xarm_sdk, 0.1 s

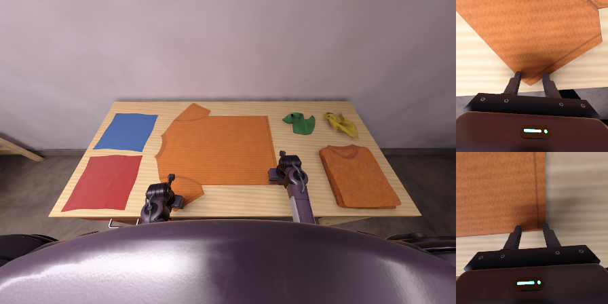R 403 -247 816, 0 0 -100, 0 -100 0, 45. L 287 246 816, 0 0 -100, -16 -99 0, 45. Base. Head 0 58. Camera 122 0 1567, 53 0 -85, 0 -100 0
right.set_servo_cartesian([403.1, -247.1, 816.1, 180.0, 0.2, 0.0])
right.set_gripper_position(351)
left.set_servo_cartesian([286.7, 246.5, 816.2, 179.9, -0.2, -9.4])
left.set_gripper_position(351)
base.move(0.0, 0.0, 0.0)
head.move(0.0, 58.1)

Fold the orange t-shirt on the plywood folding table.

right.set_servo_cartesian([403.0, -247.1, 814.1, 180.0, 0.3, 0.1])
left.set_servo_cartesian([286.5, 246.4, 814.2, 179.9, -0.2, -9.4])
base.move(-0.1, 0.0, 0.0)
